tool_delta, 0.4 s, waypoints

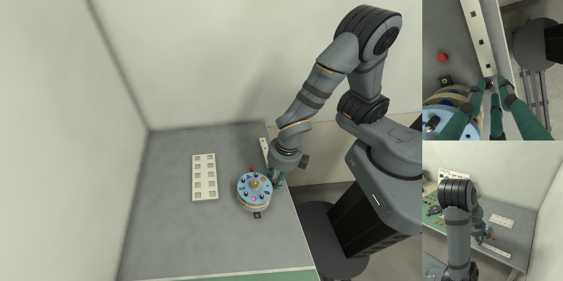R 187 682 385, 0 100 0, 86 0 52, 28. Base. Camera 711, -7 74 67, 100 9 0

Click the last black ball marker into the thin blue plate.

R500500515500500500500 B500500500
